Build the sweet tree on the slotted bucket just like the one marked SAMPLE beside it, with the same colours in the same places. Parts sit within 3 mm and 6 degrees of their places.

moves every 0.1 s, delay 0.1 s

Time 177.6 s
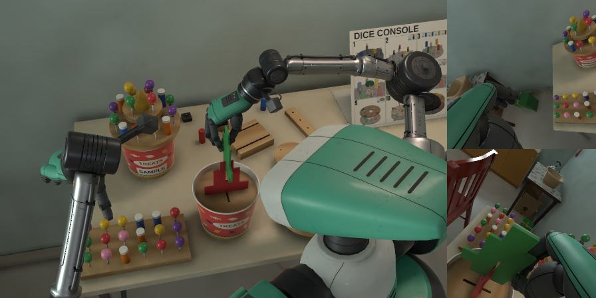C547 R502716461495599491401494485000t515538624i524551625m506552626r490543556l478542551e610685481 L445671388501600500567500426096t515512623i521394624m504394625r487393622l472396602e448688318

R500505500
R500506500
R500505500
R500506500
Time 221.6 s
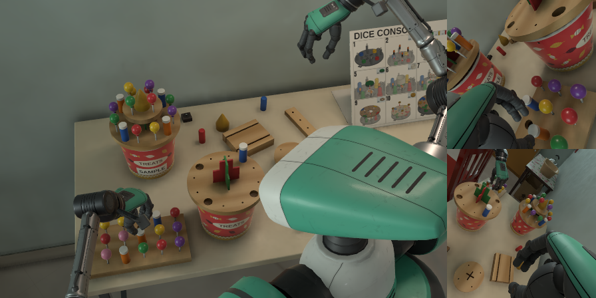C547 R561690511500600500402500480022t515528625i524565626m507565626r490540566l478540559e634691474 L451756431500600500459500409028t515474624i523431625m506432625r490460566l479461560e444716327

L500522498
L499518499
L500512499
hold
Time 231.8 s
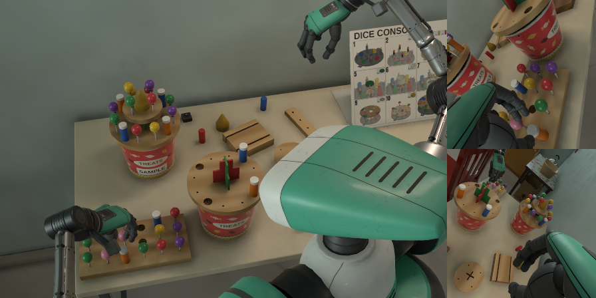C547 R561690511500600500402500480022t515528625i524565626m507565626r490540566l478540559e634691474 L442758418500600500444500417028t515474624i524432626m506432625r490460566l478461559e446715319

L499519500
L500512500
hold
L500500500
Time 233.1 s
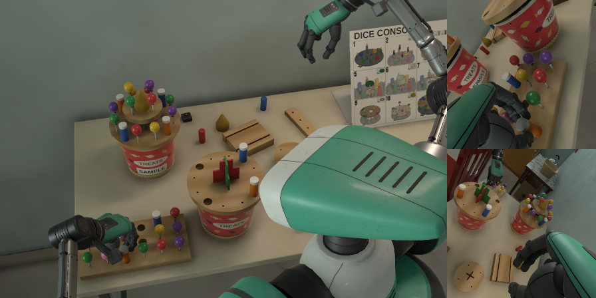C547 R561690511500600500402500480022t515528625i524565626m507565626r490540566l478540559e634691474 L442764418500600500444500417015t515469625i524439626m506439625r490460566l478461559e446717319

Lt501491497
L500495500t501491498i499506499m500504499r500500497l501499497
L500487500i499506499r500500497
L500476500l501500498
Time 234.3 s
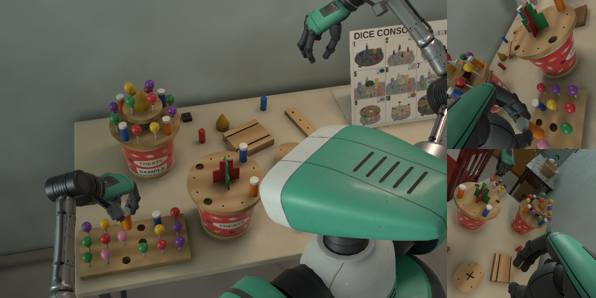C547 R561690511500600500402500480022t515528625i524565626m507565626r490540566l478540559e634690474 L447736428500600500444500417013t515467624i524439626m506440625r490459557l479459552e443710331

L530483544t501489497i499507498e501489543
L535483540t502487496m500505498r500499499l500499499
L539483536i499508497r500498499
L543482531
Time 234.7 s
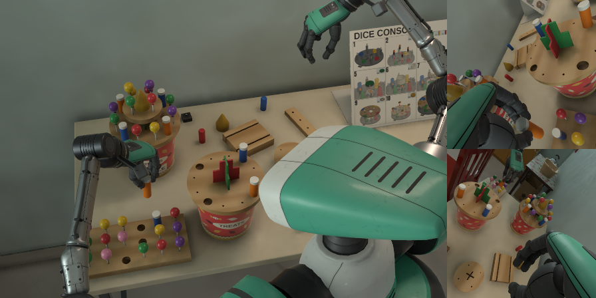C547 R561690511500600500402500480022t515528625i524565626m507565626r490540566l478540559e634691474 L460728448500600499444499417013t514467624i524440625m506440624r490458556l478458551e444706353

L546483526
L546484522e510487528
L544486520e510487524
L535490515
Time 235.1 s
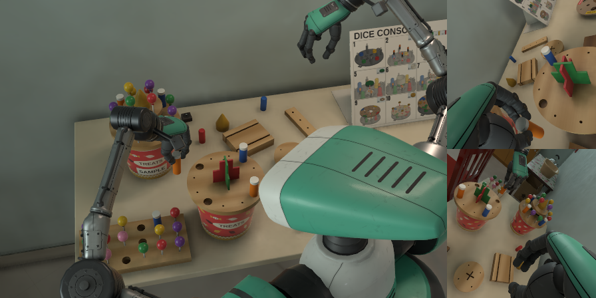C547 R561690511500600500402500480022t515528625i524565626m507565626r490540566l478540559e634690474 L478721458499600500444499417012t515467624i524440625m506440624r490457556l478458551e448701365

L523500510
L511504505
hold
hold
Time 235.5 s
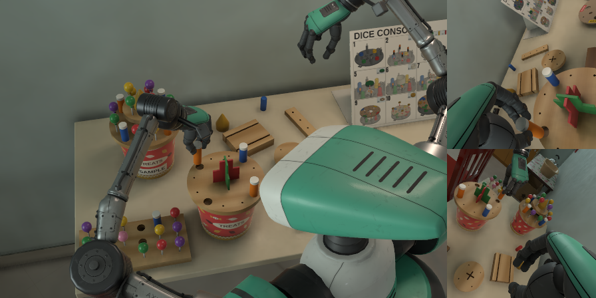C547 R561690511500600500402500480022t515528625i524565626m507565626r490540566l478540559e634691474 L487721462499600500444500417012t515467624i524440625m506440624r490457556l478458551e449701368

hold
hold
L500500500500500499500
L500502499501500498500
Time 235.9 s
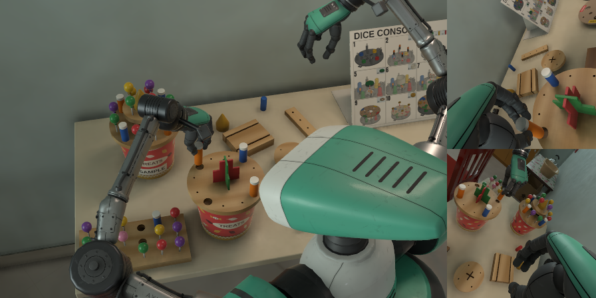C547 R561690511500600500402500480022t515528625i524565626m507565626r490540566l478540559e634691474 L487721462500600500444500417012t515467624i524440625m506440624r490457556l478458551e449701368

L499504499501500497500
L499505498501500497500
L500505499501500497500
L500506499
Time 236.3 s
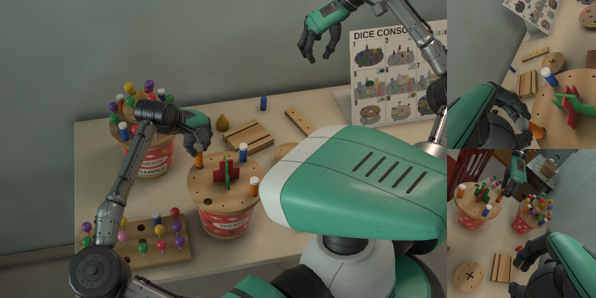C547 R561690511500600500402500480022t515528625i524565626m507565626r490540566l478540559e634691474 L486723462504600502444503417012t514467624i524440625m506440624r490457556l478458551e448703367

L500505500501500499500
L500505500
L500505500
L500506500
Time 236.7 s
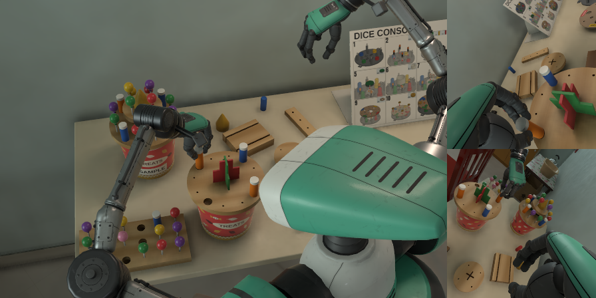C547 R561690511500600500402500480022t515528625i524565626m507565626r490540566l478540559e634691474 L486725462505600502444505417012t514467624i524440625m506440624r490457556l478458551e448704366

L500506500
L500506500
L500505499
hold
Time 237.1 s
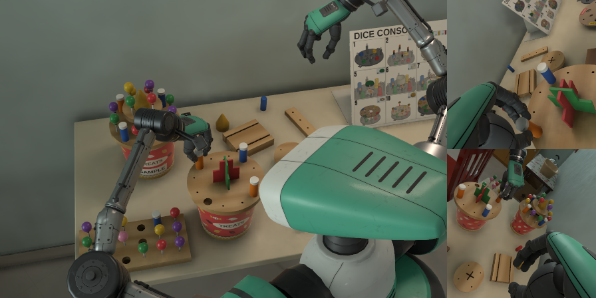C547 R561690511500600500402500480022t515528625i524565626m507565626r490540566l478540559e634691474 L486728462505600502444505417012t515467624i524440625m506440624r490457556l478458551e448706366

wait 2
Lt501493499i499504499m500502500
Lt501500500i500501500m500501500
Lt500501500i500499500m500499500
Lt500501500i500498500m500498500
Lt500502500i500498500m500497500
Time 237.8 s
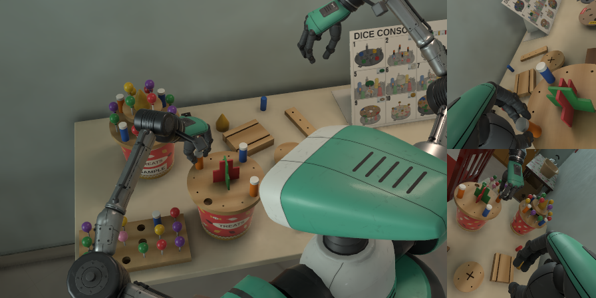C547 R561690511500600500402500480022t515528625i524565626m507565626r490540566l478540559e634691474 L486728462505600502444505417016t514469624i524438625m506439625r490457556l478458551e448706366

Lt500503500i500497500m500497500
Lt500505500i500495500m500495500r500502504l501502502
Li500495500l500501503
Lm500497500r500502507l501502506
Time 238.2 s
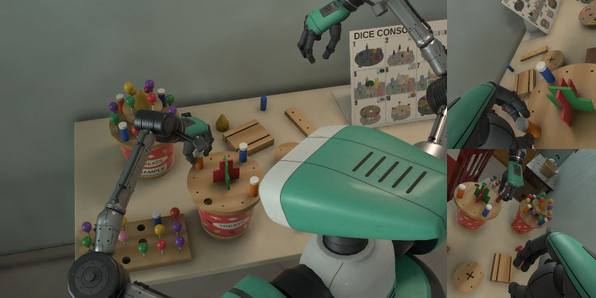C547 R561690511500600500402500480022t515528625i524565626m507565626r490540566l478540559e634691474 L486728462505600502444505417025t514474624i524433625m506434625r490459559l478459553e448706365

Ll500501504
Lm500499500r500500504
Lr500500502l500500502
L500494500i499500500r500500502
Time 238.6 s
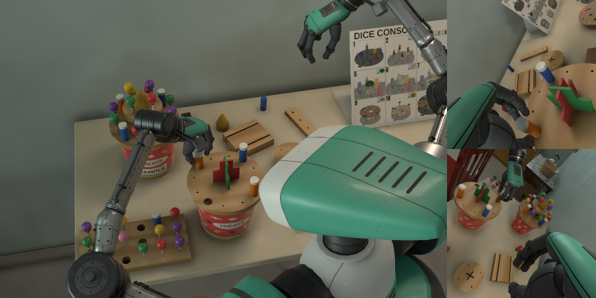C547 R561690511500600500402500480022t515528625i524565626m507565626r490540566l478540559e634691474 L486728462505600502444505417027t514474624i524432625m506432625r490459564l478460557e448706365

L500484500t501500500
L498472498r500500501l500500501
L493463495500498500500e501481499
L481471487499496501500e497485489
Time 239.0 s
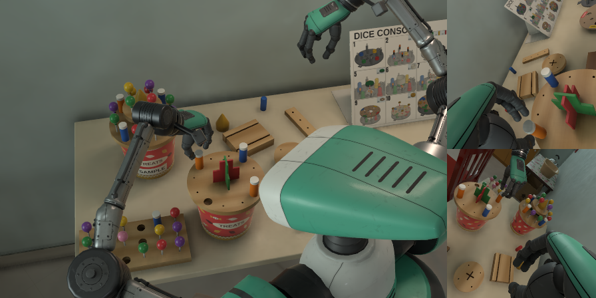C547 R561690511500600500402500480022t515528625i524565626m507565626r490540566l478540559e634691474 L485719461505600502445505417028t515474624i523432625m506432625r490459566l478460559e448702366

L467492478499496501500e491498474
L457512472499496501500e488509465
L454519470499496501500
L460521473499496501500
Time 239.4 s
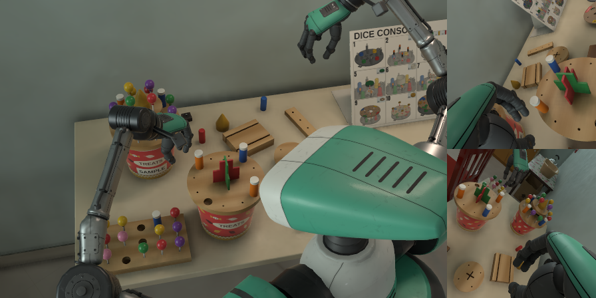C547 R561690511500600500402500480022t515528625i524565626m507565626r490540566l478540559e634691474 L470719451503600502450503413028t515474624i523432625m506432625r490459566l478460559e444703354

L469525478499497501500
L478529485499497501500
L486530491499497501500
L493530495
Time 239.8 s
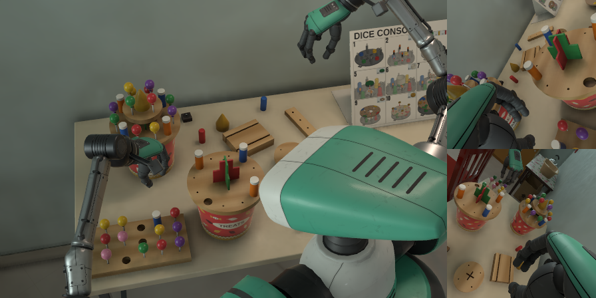C547 R561690511500600500402500480022t515528625i524565626m507565626r490540566l478540559e634691474 L460731444502600501454502411028t515474624i523432625m506432625r490459566l478460559e443708345

L498529498500498501500e500507491
L500529499500498501500
L501528500500498501500
L500529500
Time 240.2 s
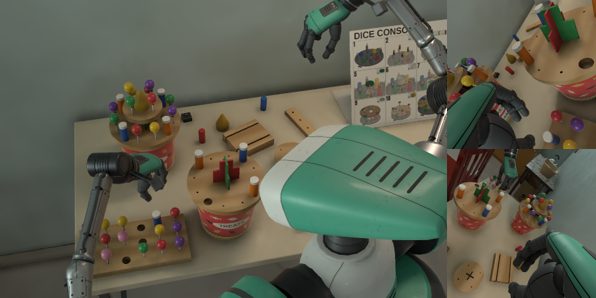C547 R561690511500600500402500480022t515528625i524565626m507565626r490540566l478540559e634690474 L460742444501600501456501410028t515474624i523432625m506432625r490459566l478460559e443712342

L500528500500498500500
L500526500500498500500
L501524500500498501500
L501517500
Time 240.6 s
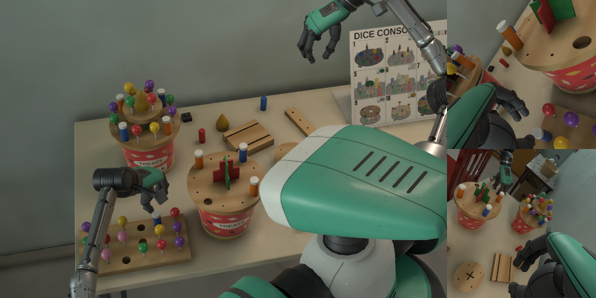C547 R561690511500600500402500480022t515528625i524565626m507565626r490540566l478540559e634690474 L459753444500600500459500409028t515474624i523432625m506432625r490459566l478460559e443716340

hold
L500501500
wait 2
L500509499
L499518499
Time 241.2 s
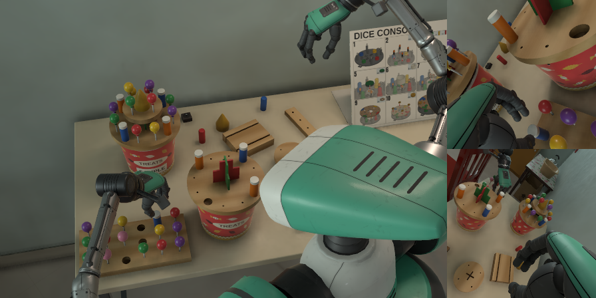C547 R561690511500600500402500480022t515528625i524565626m507565626r490540566l478540559e634690474 L460755444500600500459500409028t515474624i523432625m506432625r490459566l478460559e443717340

L499522499499499499500e500505498
L498518500e500503499
L499511500
hold
